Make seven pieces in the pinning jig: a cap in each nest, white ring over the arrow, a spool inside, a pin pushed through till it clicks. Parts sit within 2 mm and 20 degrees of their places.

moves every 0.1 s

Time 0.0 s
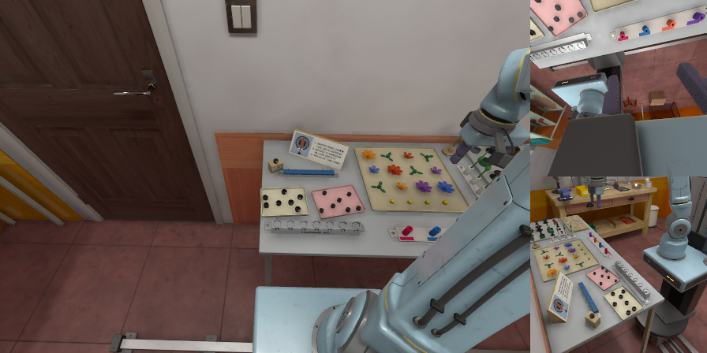C551 R609599341501600500600499498072e563519280

hold
B500497500
B500488500
B500475500
B500463501
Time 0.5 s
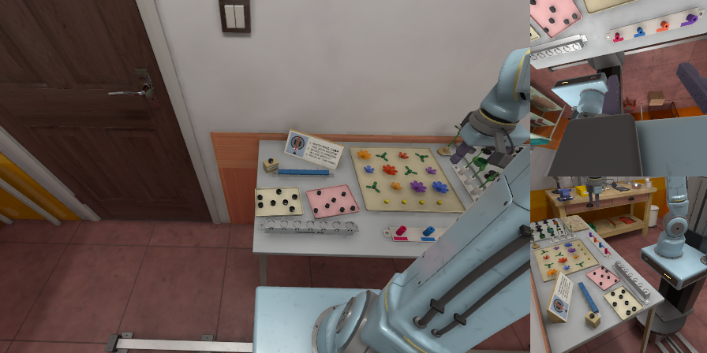C551 R609598341501600500600499498072e561519280

B500454501
B500446501
B500441500
B500437500
B499438501
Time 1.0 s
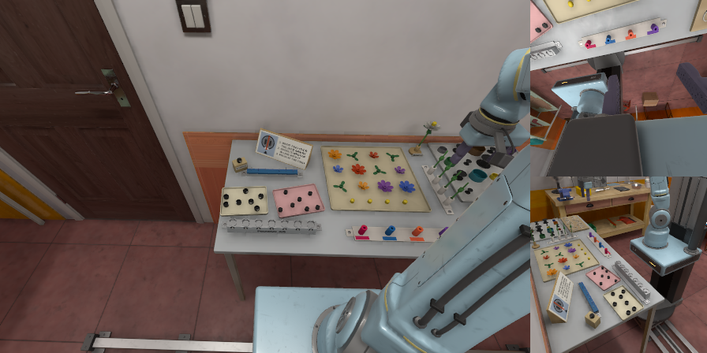C551 R609599341501600500600499498072e559519280

B499440501
B500445501
B500452501
B500462500
B500472500
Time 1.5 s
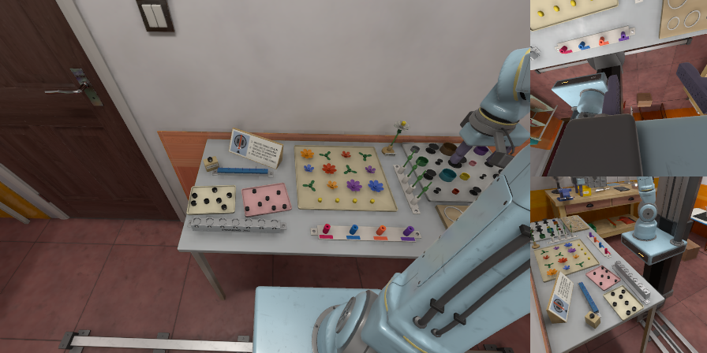C551 R609599341500600500600500498072e561519280

B500484500
hold
hold
hold
hold
hold
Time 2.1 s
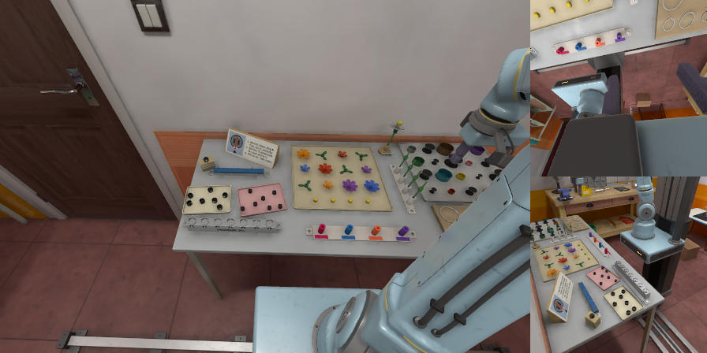C551 R609599341501600500600500498072e563519280

R493500501
R484500501500499500500
R469500502500498500500
R456499504500497500460
R443500505500496500460
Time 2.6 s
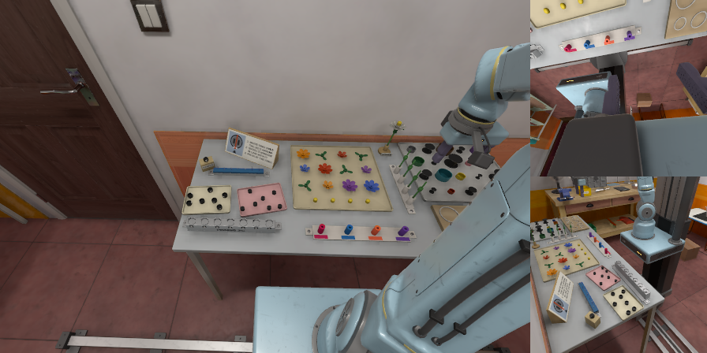C551 R596598342500600500600500501072e558517277

R437500505500496500460
R433499506500496500500
R432499506500496500500
R434500506499495501500
R432500506499495501460
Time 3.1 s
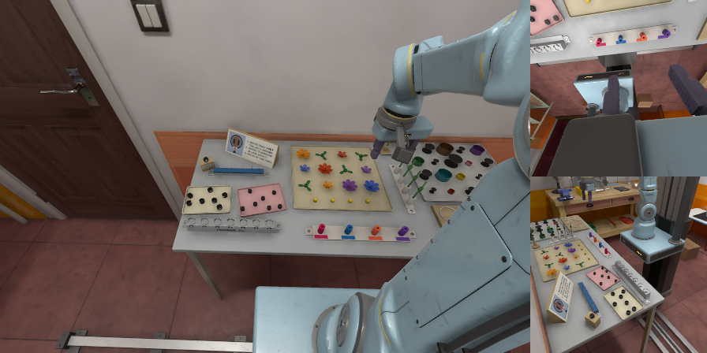C551 R564598345501600500600499508062e549516271

R432500506500496501467
R433501505500496500500
R433508506500496500500
R434517506500496501500
R433529506500496501500
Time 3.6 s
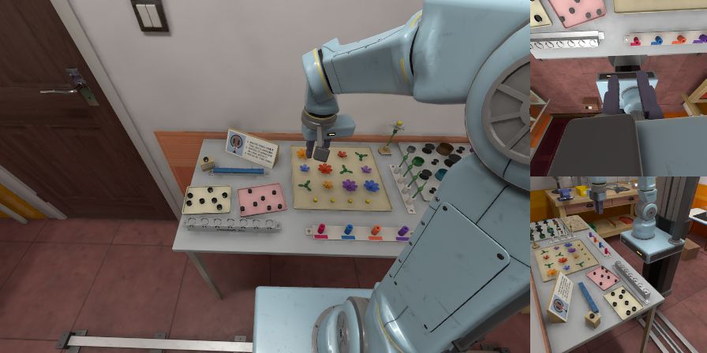C551 R527601348501600500599499516023e545517278

R434540506500496500500
R433552507500495501500
R433560507500495501500
R433565506500496500500
R433566506500496500500
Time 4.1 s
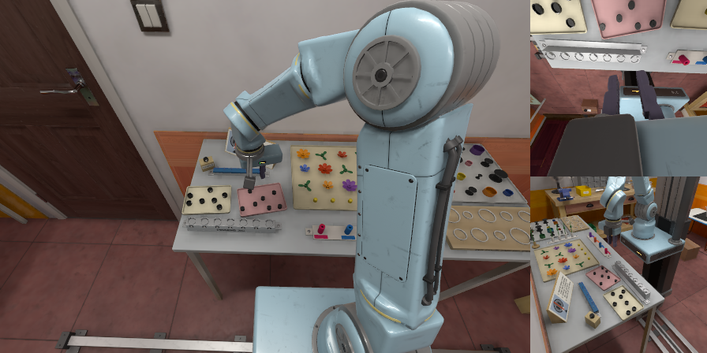C551 R488630351501600499597499525023e531528306

R437566506500496501500
R444564506501497501500e452546540
R458556504501498500500
R472547503
R486535503500499501500
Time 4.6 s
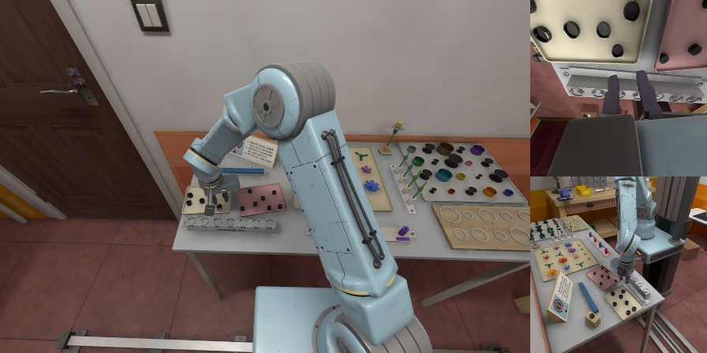C551 R461661353501600499595500530023e508550325

R496523502
R500510502
hold
hold
R501500500
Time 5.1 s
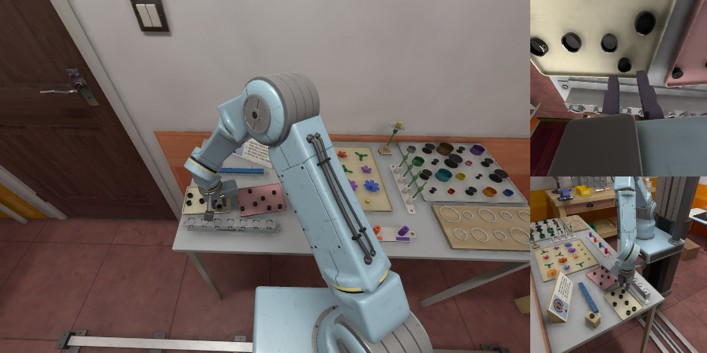C551 R460667354500600499595501530023e505554327

hold
R500501500501499499500
R500502501
R499503501501498500500
R500505501
R500505500500499500500
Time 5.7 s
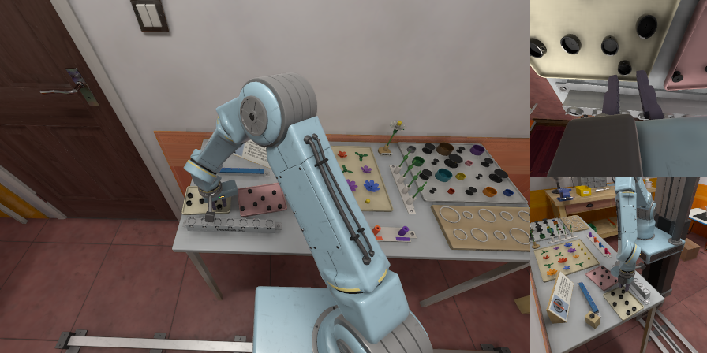C551 R459668354500600501595500533023e504555327

R500505500
R500505500
R500504500500500500494
hold
hold
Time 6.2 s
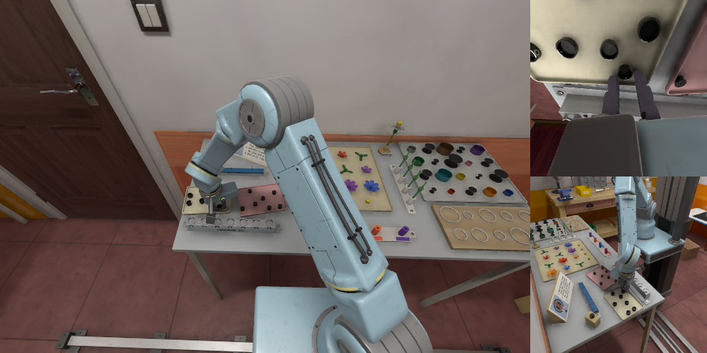C551 R460670354500600500594500533018e503556328

hold
R500499500
R500495500
R501490499
R506484497500501500500
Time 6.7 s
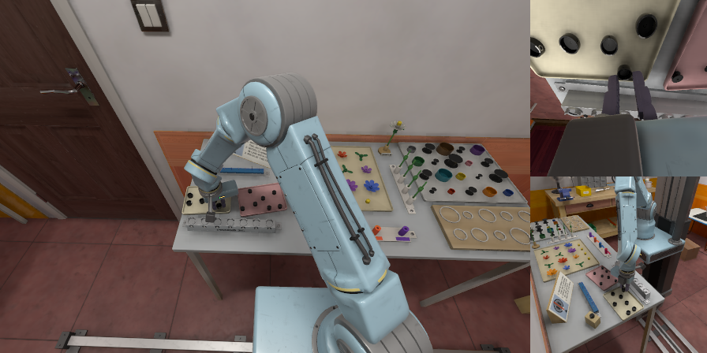C551 R460667353500600500594500533018e504554327

R513480494500503500500
R526477489500506500500
R538478483500510500500
R551483478500513500500
R557489474500514500500
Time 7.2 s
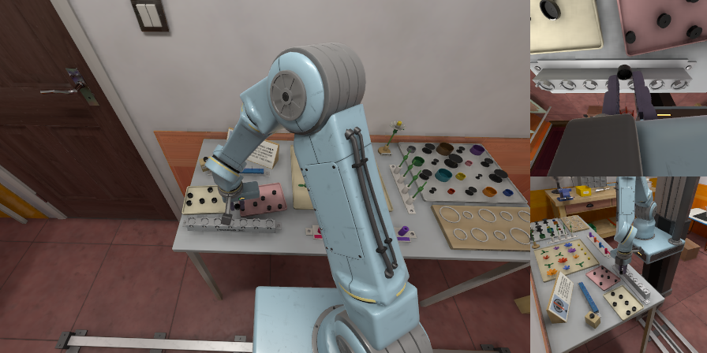C551 R479657345500600501599500517018e515540319

R556495475500514500500
R552499477500513500500
R539502483499510500500
R526504488499507500500
R513505494
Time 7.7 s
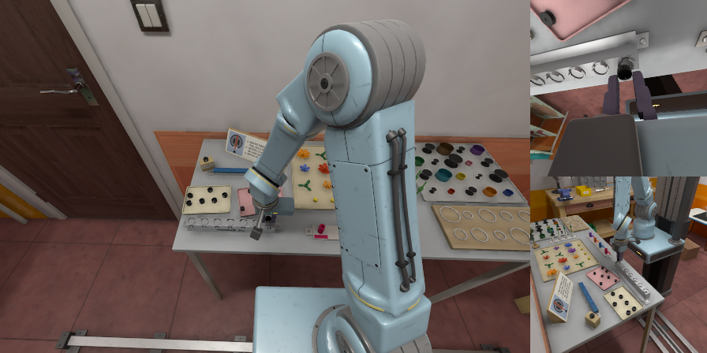C551 R501657335499600500600501497018e526532311

R504504498
hold
hold
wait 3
R499500500
hold
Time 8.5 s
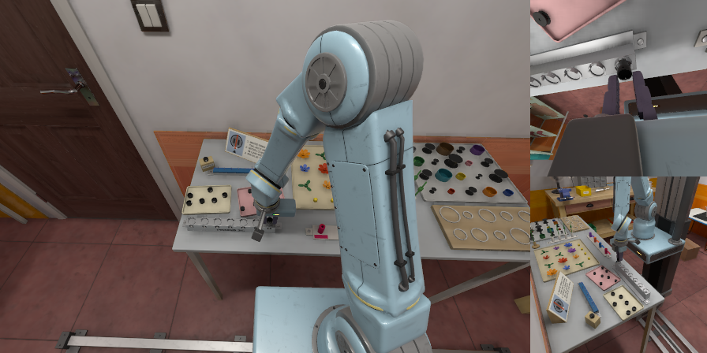C551 R501658335500600500600500498018e525533312

hold
hold
R500501500500501500500
R500502500
R500503500501501500500
R500504500
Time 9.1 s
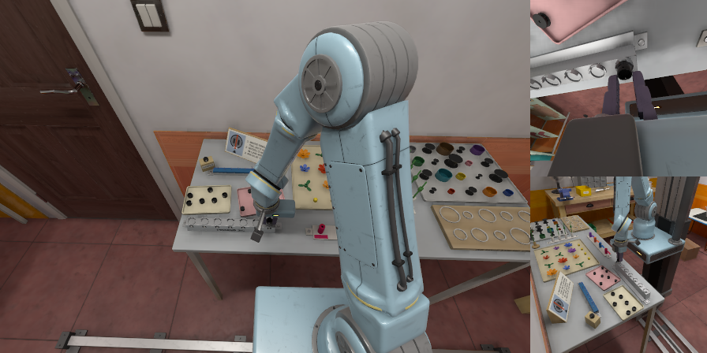C551 R501659335500600501600501496018e524533312

R500506500
R500507500
R500505500
R500503500500500499505
hold
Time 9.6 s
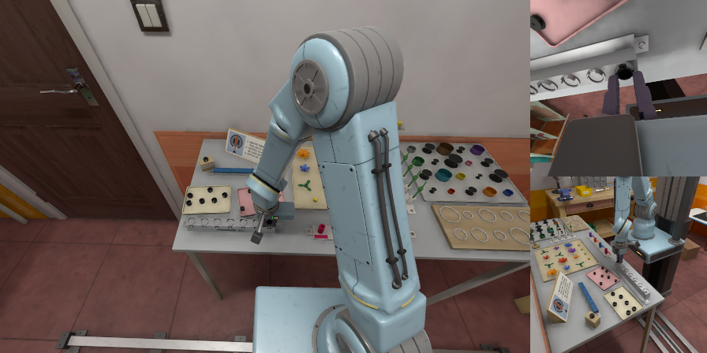C551 R501662335500600501600500496021e522535314

hold
hold
hold
R500499500
R498497501
R494493504500501500500
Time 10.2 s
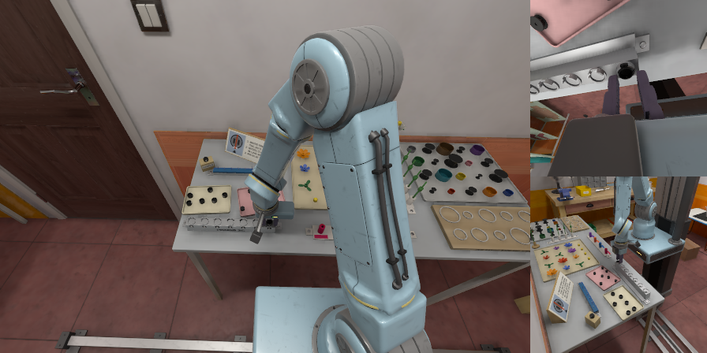C551 R500661336500600501600500496023e522534313

R488490509500502500500
R476490520500504501500e501503506
R464492530500506501500
R455496539499508500500
R448501542499509500500
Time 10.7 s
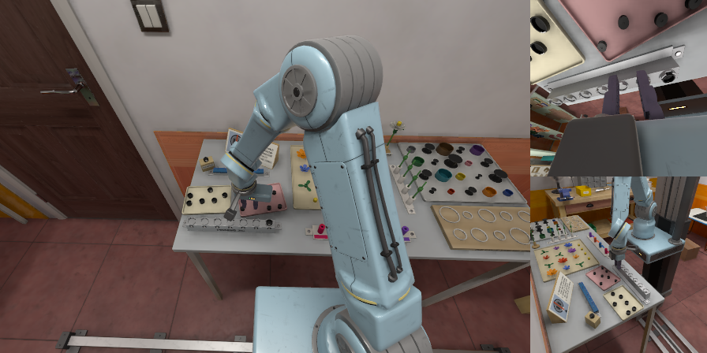C551 R483657351500600500599500485023e519538317

R447509544500510500500
R452515540501509500500
R462519532501507501500
R474521523500505501500
R488518511
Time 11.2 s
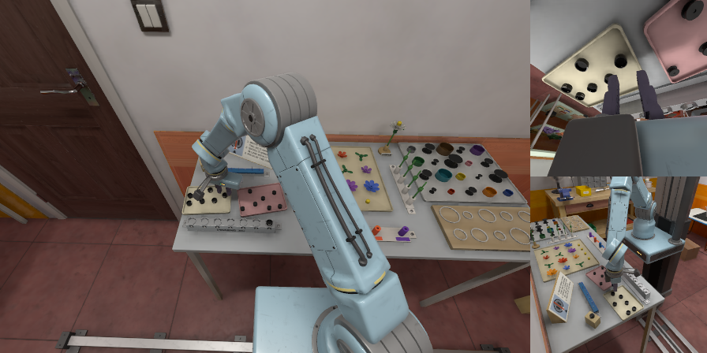C551 R462665367500600500596500472023e505555328

R495513504
R499506501
R500502500
hold
hold
R500502500500499500500
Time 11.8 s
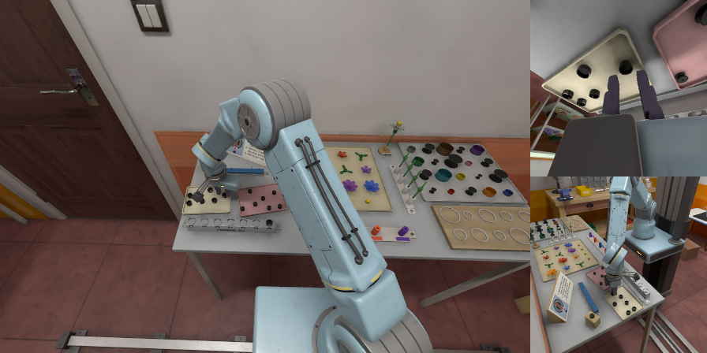C551 R462668368500600500596501472023e503558329

R500504500500498499500
R500505500500498499500
R500504499
R500503500
R500503500500500500494
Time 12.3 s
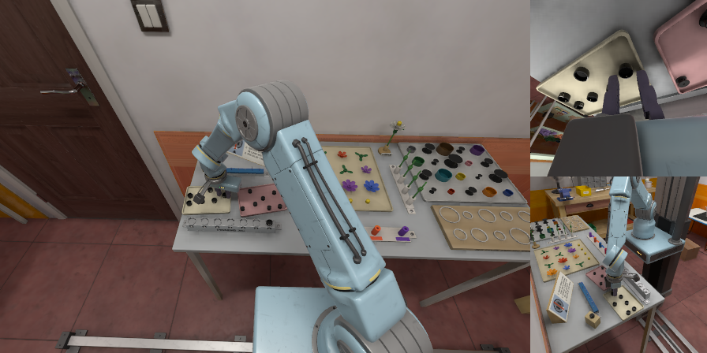C551 R462670368500600500597500474023e502559330

hold
hold
hold
hold
R500496500
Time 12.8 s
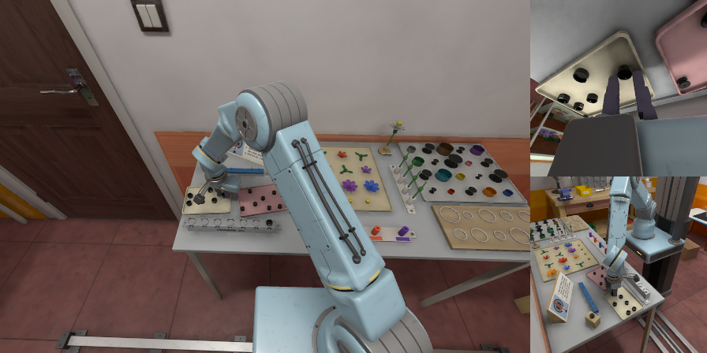C551 R462670368501600500597500474018e502560330

R501491499
R504484496500499500500
R509480490500498500500
R518477480500496500500
R527478470500494500500
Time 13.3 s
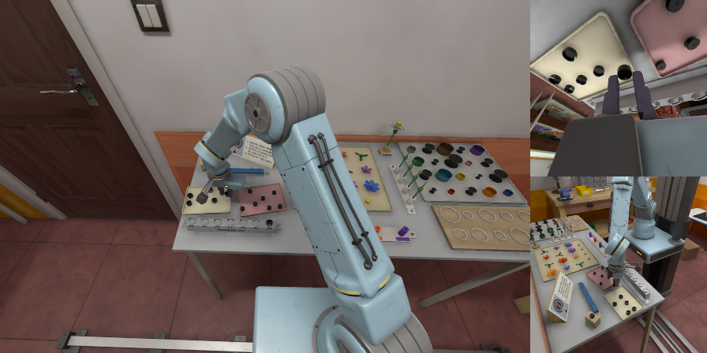C551 R467660361500600501598500479018e507551325

R536483462500492500500
R541489456500491500500e528469478
R540494456500491500500
R535499461500492500500
R526503470499494500500
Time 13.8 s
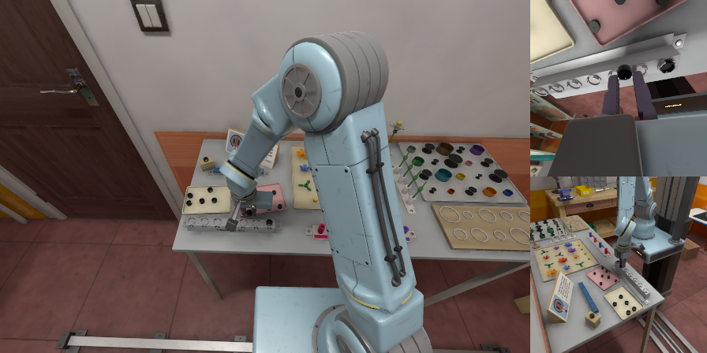C551 R486656341500600501600500493018e519536314

R519504480499496500500
R509504491
R503503496
R500502500
hold
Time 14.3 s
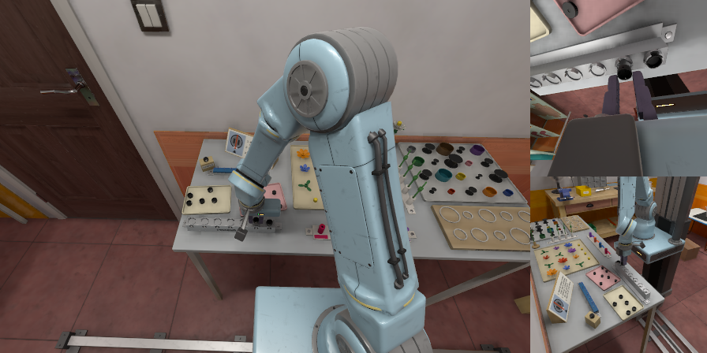C551 R491658336500600500600500497018e520534312

hold
hold
R500501500
R500502500
R500503500500499499500
R500504500
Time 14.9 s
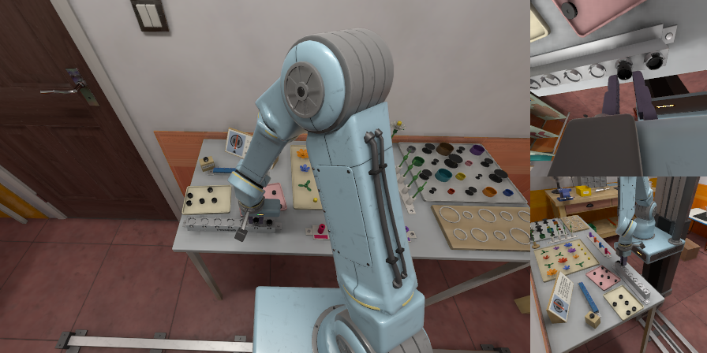C551 R491659336500600500600500498018e519535313

R500505500
R500506500
R500505500
R500504500500500500505
hold
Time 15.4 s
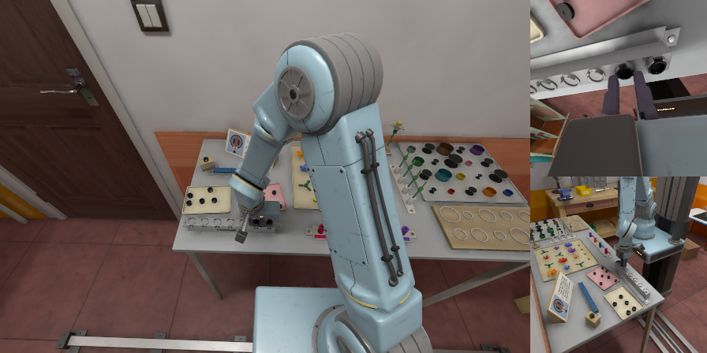C551 R491661336500600500600500497022e518536314

hold
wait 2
R499499500
R498497500
R495494503
R490491507
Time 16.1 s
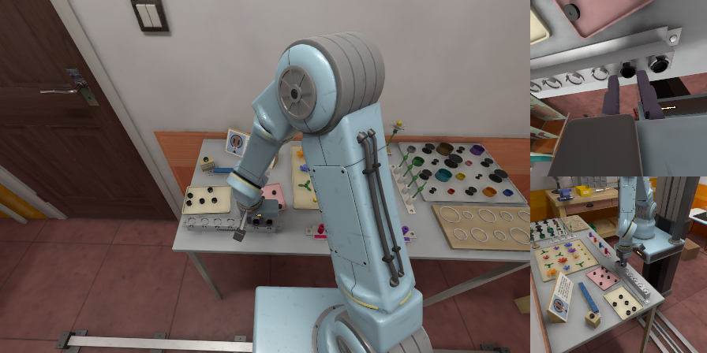C551 R490660336500600500600500497023e518536314

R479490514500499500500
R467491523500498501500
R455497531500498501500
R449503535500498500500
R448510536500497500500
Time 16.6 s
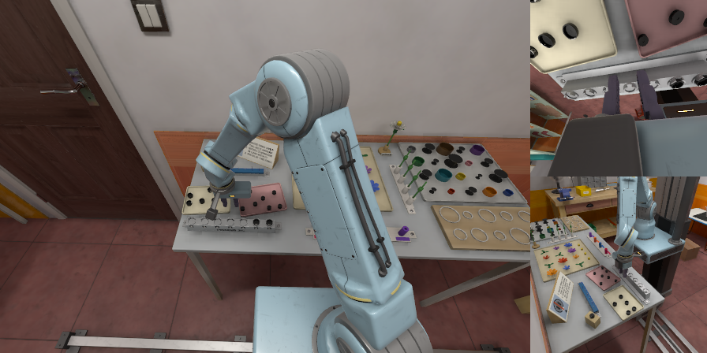C551 R468658351500600500600500501023e512543319

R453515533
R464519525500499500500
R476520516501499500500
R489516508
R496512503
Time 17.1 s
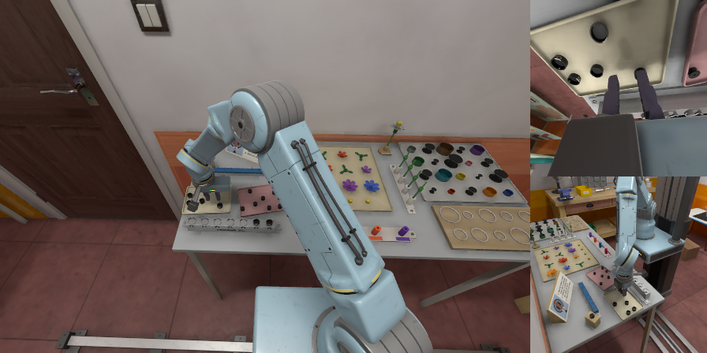C551 R454667361500600501600500503023e500558327

hold
R500502500
hold
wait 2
R500498500
R500496499
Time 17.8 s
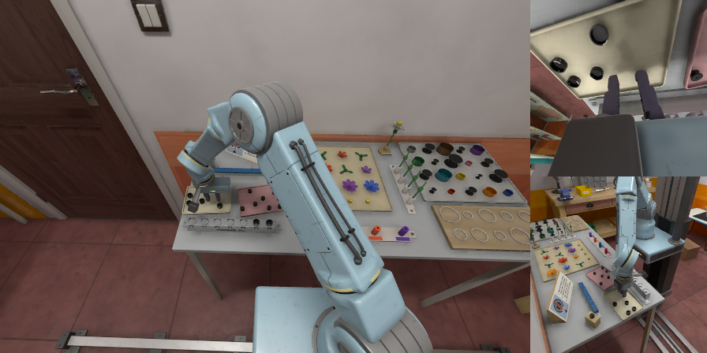C551 R453667361500600501600500503023e500558328

R503495497
R506496495
R509497492
R510499490
R509502490
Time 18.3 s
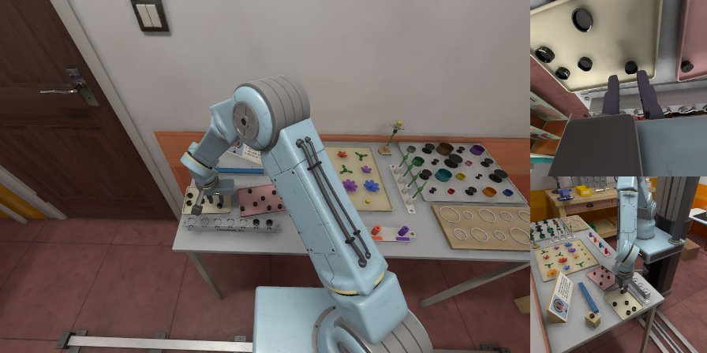C551 R457666357500600501600500503023e501555326

R507504493
R503504497
R501504499
hold
hold
hold
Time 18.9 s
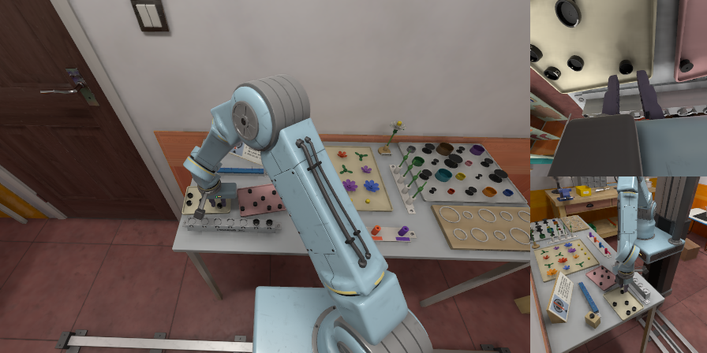C551 R459668356500600501600500503023e502554325

R500502500499501500500
R501504500
R501505500500501500500
R500505500
R500504500
